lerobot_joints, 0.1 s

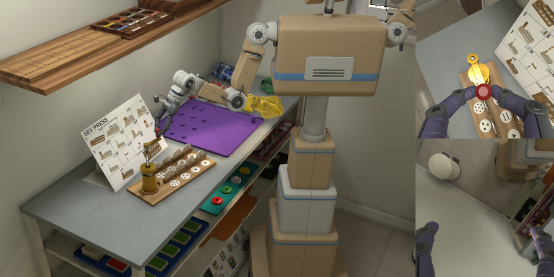R joints -31 144 19 110 -51 33 56, 360 -389 416, 0 0 -100, 0 100 0, 126, tips 0 -74 146, 0 74 147. L joints -16 14 111 107 32 -95 71, -225 690 280, -29 46 -84, 86 51 -2, 14, tips 0 14 145, 0 -16 146. Torso joints 754. Base. Camera -1884 442 1285, 85 2 -53, 2 -100 0
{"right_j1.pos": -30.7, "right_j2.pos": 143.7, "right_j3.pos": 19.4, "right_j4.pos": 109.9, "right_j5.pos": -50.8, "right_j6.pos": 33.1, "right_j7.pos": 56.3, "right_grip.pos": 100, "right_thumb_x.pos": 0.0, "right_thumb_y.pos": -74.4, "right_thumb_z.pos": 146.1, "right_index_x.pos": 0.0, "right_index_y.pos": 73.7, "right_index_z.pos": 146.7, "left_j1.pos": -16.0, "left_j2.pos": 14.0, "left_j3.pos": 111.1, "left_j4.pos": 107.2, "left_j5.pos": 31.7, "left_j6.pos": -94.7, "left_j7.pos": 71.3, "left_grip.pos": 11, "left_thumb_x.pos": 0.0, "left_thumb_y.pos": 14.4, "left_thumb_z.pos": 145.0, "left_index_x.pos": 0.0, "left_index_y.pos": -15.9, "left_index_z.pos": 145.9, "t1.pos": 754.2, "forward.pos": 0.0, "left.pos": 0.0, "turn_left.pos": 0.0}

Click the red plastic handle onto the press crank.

{"right_j1.pos": -30.7, "right_j2.pos": 143.7, "right_j3.pos": 19.4, "right_j4.pos": 109.9, "right_j5.pos": -50.8, "right_j6.pos": 33.1, "right_j7.pos": 56.3, "right_grip.pos": 100, "right_thumb_x.pos": 0.0, "right_thumb_y.pos": -74.4, "right_thumb_z.pos": 146.1, "right_index_x.pos": 0.0, "right_index_y.pos": 73.6, "right_index_z.pos": 146.8, "left_j1.pos": -15.3, "left_j2.pos": 13.9, "left_j3.pos": 111.1, "left_j4.pos": 106.7, "left_j5.pos": 31.7, "left_j6.pos": -93.8, "left_j7.pos": 71.0, "left_grip.pos": 0, "left_thumb_x.pos": 0.0, "left_thumb_y.pos": -8.1, "left_thumb_z.pos": 133.2, "left_index_x.pos": 0.0, "left_index_y.pos": 19.7, "left_index_z.pos": 125.9, "t1.pos": 754.2, "forward.pos": 0.0, "left.pos": 0.0, "turn_left.pos": 0.0}
